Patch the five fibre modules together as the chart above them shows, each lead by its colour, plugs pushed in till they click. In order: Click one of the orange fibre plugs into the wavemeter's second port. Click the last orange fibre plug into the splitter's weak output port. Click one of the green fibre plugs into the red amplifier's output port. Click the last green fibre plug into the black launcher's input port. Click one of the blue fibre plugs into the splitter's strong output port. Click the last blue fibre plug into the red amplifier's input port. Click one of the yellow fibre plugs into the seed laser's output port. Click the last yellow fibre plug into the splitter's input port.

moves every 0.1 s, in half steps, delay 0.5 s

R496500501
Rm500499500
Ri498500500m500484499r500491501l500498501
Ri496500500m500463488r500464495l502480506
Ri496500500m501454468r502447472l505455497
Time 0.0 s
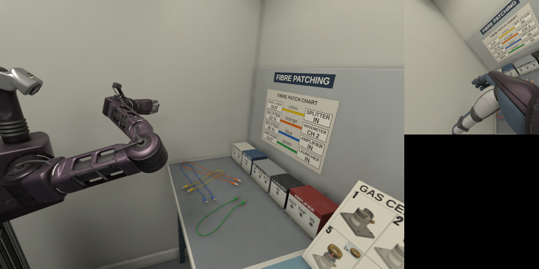C520 R433538457477515596597504523081t513490603i518589604m503590605r489590602l476588586e460554362

Ri497500500m502466463r502458456l506449473
Rl503469461
Rr501497483l501491472
Rm500499495l500500487
Rm500500496r500501496l501500495
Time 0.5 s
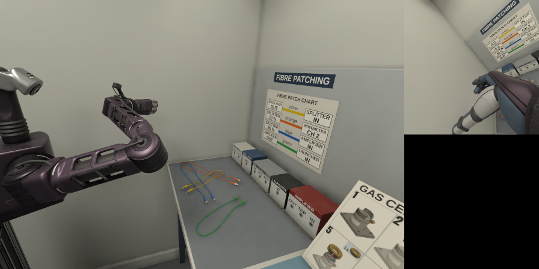C520 R433539457477515596597504523073t513490603i515589604m503561598r489564601l478574591e460554362

R498496500
R498490500r500500498e500492498
R498482500r500500499e500482498
R496472501e500472500
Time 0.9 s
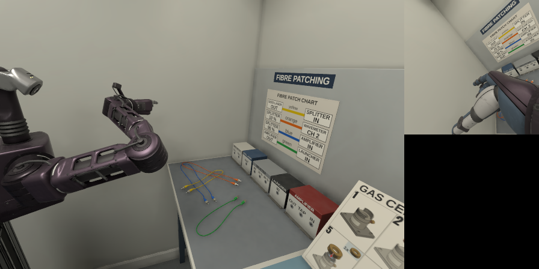C520 R433539457477515596597504523061t513489603i513589604m505536566r492533559l482532554e460554362

R496464501e500464500
R496456501e500458500
R496450501e500452500
R496446501e500450500
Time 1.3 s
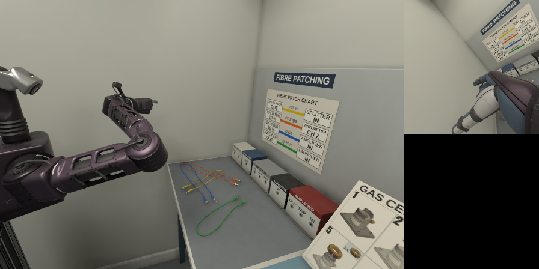C520 R433538457477515596597504523061t513489603i513589604m505537563r492534556l482532550e460553362

R496446501e500450500
R498450500e500452498
R498452500e500452498
R498452502e500454500
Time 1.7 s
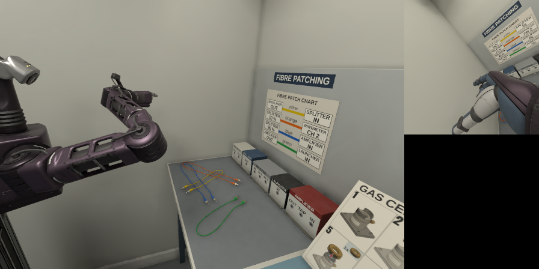C520 R433529457477515596597504523061t513489603i513589604m505537563r492534556l482532550e460546362

R496452503e500454500
R496458501e500458500
R496456501e500456498
R496458501e500458498
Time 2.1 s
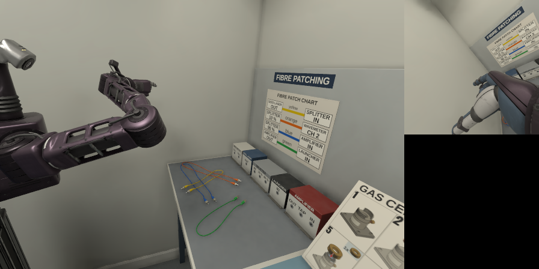C520 R433518457477515596597504523061t513489603i513589604m505537563r492534556l482532550e459536362

R496462501e500462498
R496462501e500464500
R498462500e502464500
R498458500e502458500
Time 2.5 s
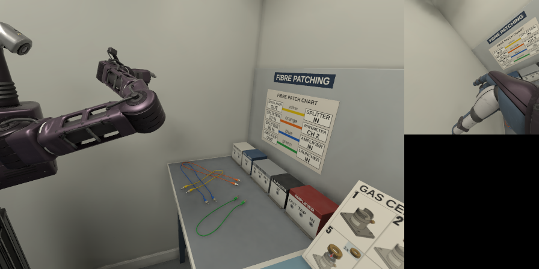C520 R433510458477515596597504523061t513489603i513589604m505537563r492534556l482532550e459526362

R496454501e500454498
R496456501e500456498
R496458501e500458500
R496456501e500456500
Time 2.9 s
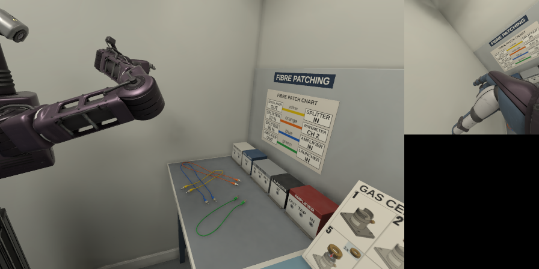C520 R433500457477515596597504523061t513489603i513589604m505537563r492534556l482532550e459518362

R496456501e500456500
R496456503e500456498
R496458503e500460498
R496464501e500464498
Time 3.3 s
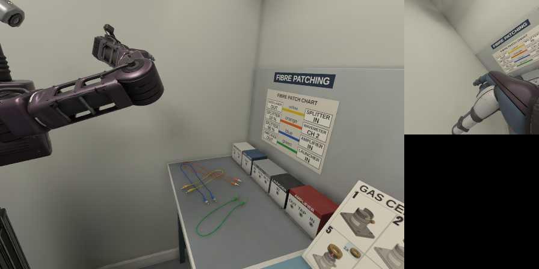C520 R433492457477515596597504523061t513489603i513589604m505537563r492534556l482532550e459509362

R496464501e502466500
R498460500e502462500
R496456501e502456498
R496462501e502458498
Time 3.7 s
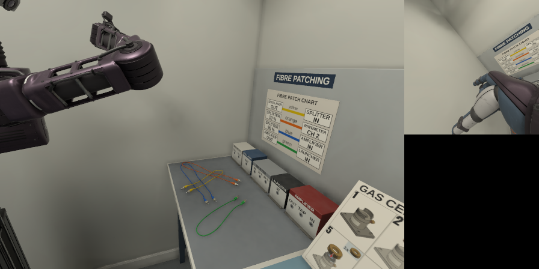C520 R433484457477515596597504523061t513489603i513589604m505537563r492534556l482532550e459500362

R496468501e502464498
R496478501e502476498
R498488500e500488498
hold
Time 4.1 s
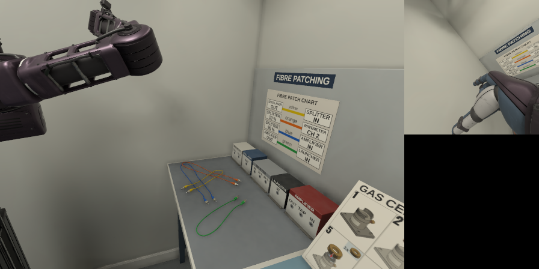C520 R433476457477515596597504523061t513489603i513589604m505537563r492534556l482532550e459492362

hold
hold
hold
hold
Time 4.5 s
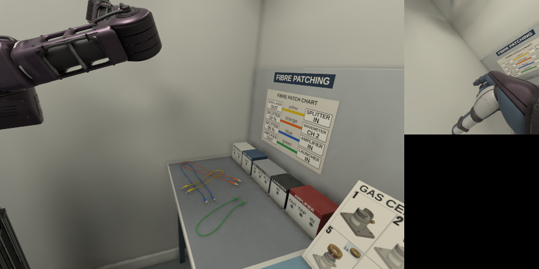C520 R433469457477515596597504523061t513489603i513589604m505537563r492534556l482532550e460485362

R498504502497500496500
R502514502493500493500
R508526500488500490500
R514540499483500485500
R518552499476500480500e506518489
R522564498469498475500e506524491
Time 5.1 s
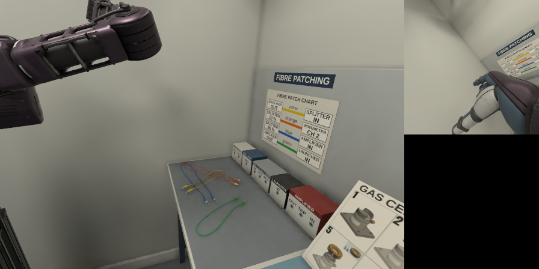C520 R433469457477515596597504523061t513489603i513589604m505537563r492534556l482532550e460484362

R526578495464496472500e507528484
R529590490459494469500e506530480
R529602482453490468500e505528475
R530612474449486465500e505534473
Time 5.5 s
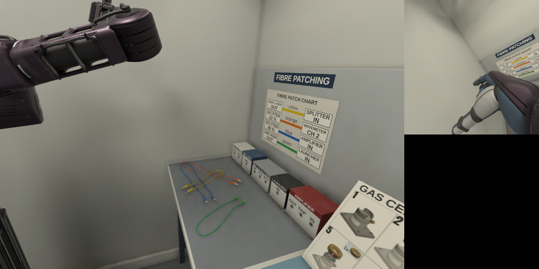C520 R435474457479524595597499522061t513489603i513589604m505537563r492534556l482532550e460485360

R528620466444482464500e503538475
R528630456440478463500e502536469
R524634446436472465500e500534467
R520638435433464468500e499536464
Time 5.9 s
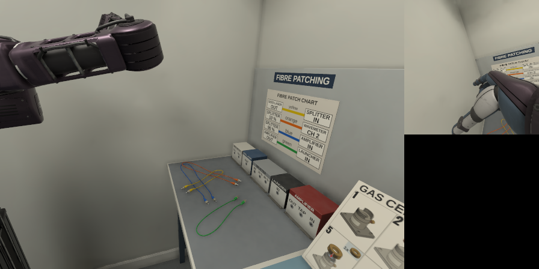C520 R441488456482546587596488526061t513489603i513589604m505537563r492534556l482532550e461491358

R514638424431458468500e497540462
R507638411429452471500e494538460
R501636400430446477500e492534457
R495632391430440483500e490532457
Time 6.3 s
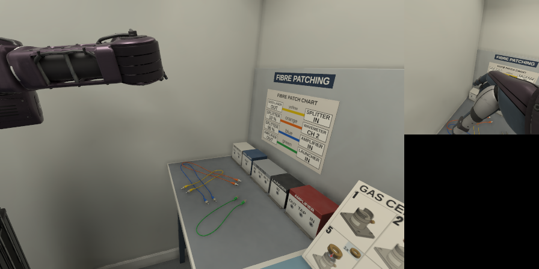C520 R449517448491582557586477546061t513489603i513589604m505537563r492534556l482532550e462498352

R488624384431434489500e487534456
R481612379434430494500e485532454
R472604373439426500500
R465596370442422507500
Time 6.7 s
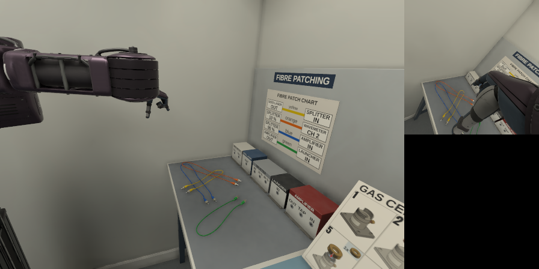C520 R452543433501599517567487573061t513489603i513589604m505537563r492534556l482532550e461506344

R461586371446422514500
R457574374451422520500e479518453
R452562379458426524500e476518452
R447552382463428530500e475514456
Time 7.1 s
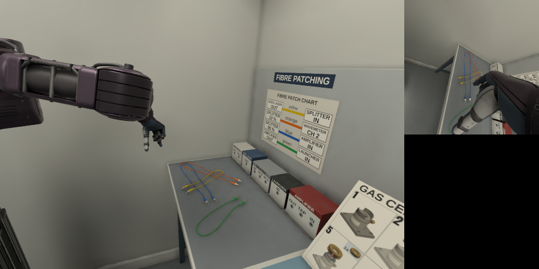C520 R451573405517593467524528593061t513489603i513589604m505537563r492534556l482532550e459513335

R443544385468430533500
R443534393472432536500
R444526401477438539500
R444520409481444540500
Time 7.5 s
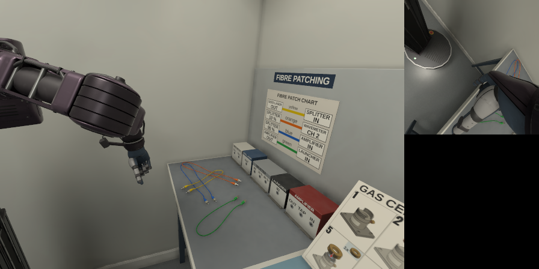C520 R445591377534578448472561574061t513489603i513589604m505537563r492534556l482532550e455517325

R446514419485450539500
R450508428489456537500
R453504436492462534500
R457502443494468532500
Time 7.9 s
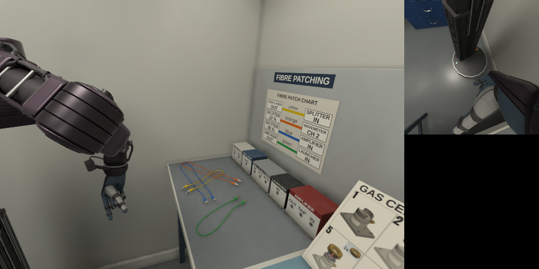C520 R435600356542575449434564539061t513489603i513589604m505537563r492534556l482532550e450519316

R460500453495474529500
R466498462497478525500
R474498472499484518500
R482498481498490513500
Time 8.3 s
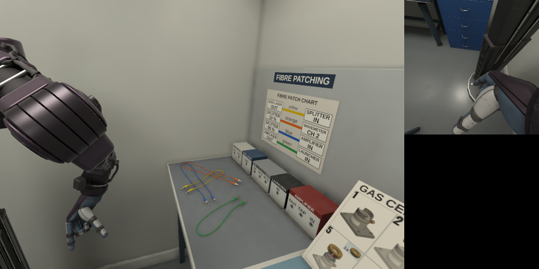C520 R424604337539581456410544501061t513489603i513589604m505537563r492534556l482532550e446519311

R488498490500494508500
hold
hold
hold
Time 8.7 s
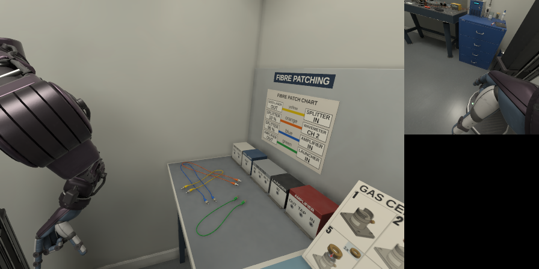C520 R414604325529587461405521477061t513489603i513589604m505537563r492534556l482532550e444518307

hold
hold
R499498504
hold
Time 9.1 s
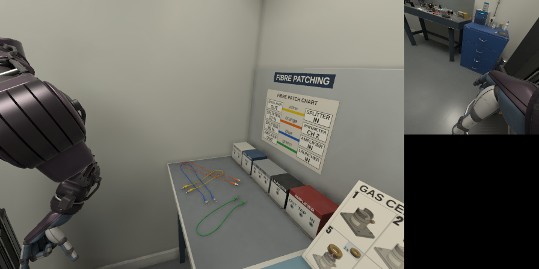C520 R411604322525589463405515472061t513489603i513589604m505537563r492534556l482532550e443517306

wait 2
B502499502
B508497508
B517495517
B527492527
B537489536
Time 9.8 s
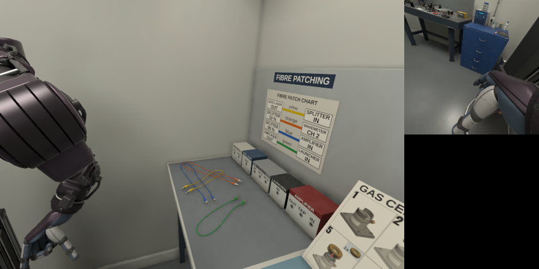C520 R411604322525589462405515472061t513489603i513589604m505537563r492534556l482532550e443518306

B545486544
B552485550
B557484556
B561483560
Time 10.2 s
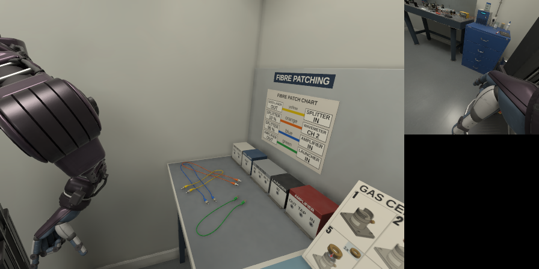C520 R415604325526589463406515470061t513489603i513589604m505537563r492534556l482532550e448517309

B563482561
B565482563
R498500502 B565482564
B563483562
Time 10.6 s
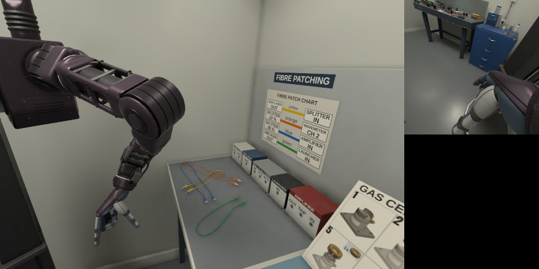C520 R444604346531589468412515456061t513489603i513589604m505537563r492534556l482532550e473518332

B559484557
B554485553
B546487546
B539488538
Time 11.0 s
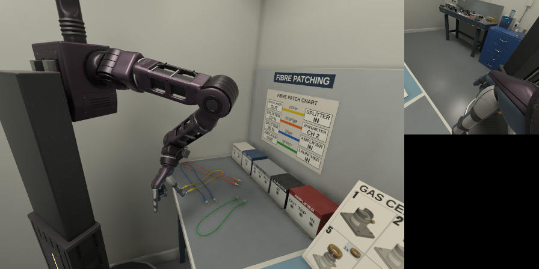C520 R470604374536589473420515442061t513489603i513589604m505537563r492534556l482532550e505518369

B530490530
B522493522
B512497512
hold
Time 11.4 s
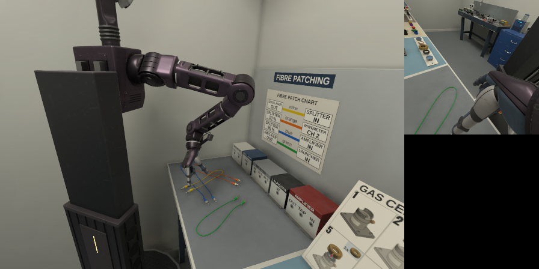C520 R494604413541589480433515427061t513489603i513589604m505537563r492534556l482532550e528518410

hold
hold
hold
hold
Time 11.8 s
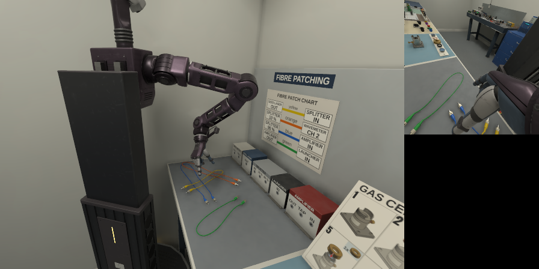C520 R502604430542589484439515422061t513489603i513589604m505537563r492534556l482532550e537518433

hold
hold
hold
hold
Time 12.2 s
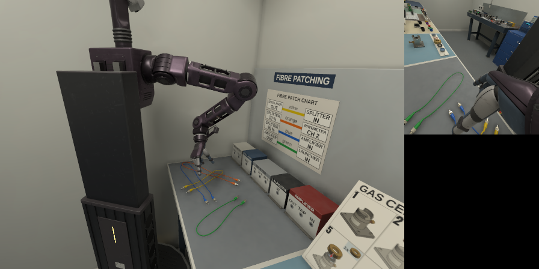C520 R502604429542589484439515422061t513489603i513589604m505537563r492534556l482532550e537518435

R516512519498494500500t500508501i500492501
R534526540496488501500t500511497i500489497
R550538560492482502500t500511494i500486490
R560542568490480502500t500512488i500488487
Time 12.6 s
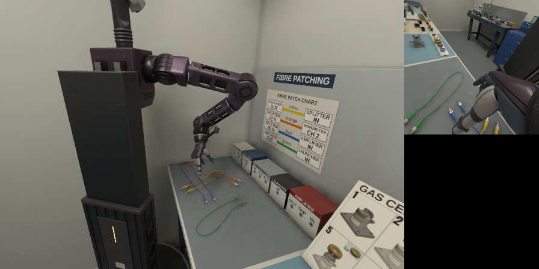C520 R502604430542589484439515422061t513489603i513589604m505537563r492534556l482532550e537518435

R563544573492478502500t500512489i500490490
R563544571492478500500t501512493i501490496
R565546571492478500500t501510497i501490499
R563546571492478500500i501495500
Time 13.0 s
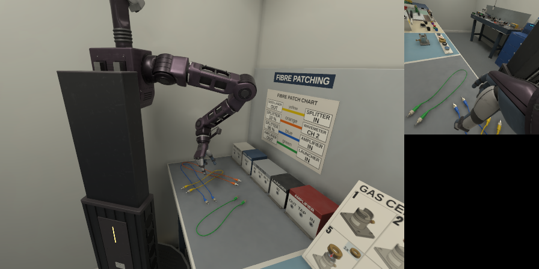C520 R507608435543589485444513418046t513499603i513578603m505537563r492534556l482532550e537519437

R562544570492476500500t500502499i500496500
R561546566492478500500i500498500e471534561
R552550549496484499500t500501500
R543556531498488498500t500503500
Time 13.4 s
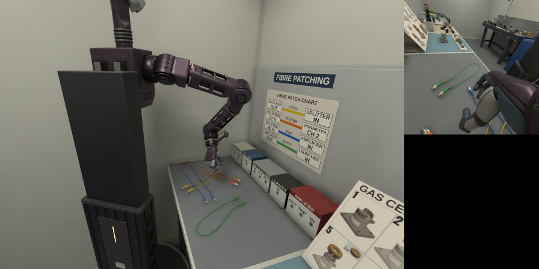C520 R520617449544589485457506410024t513514591i513563591m505537563r492534556l482532550e535524448

R531556510t500502500i500497499
R522548498t501508498i502491497m500500498r500500498l500500498
R511528496t500502499i500497499m500500499r500500499l500501500
Rt500500501i499503501m500500501r500500501
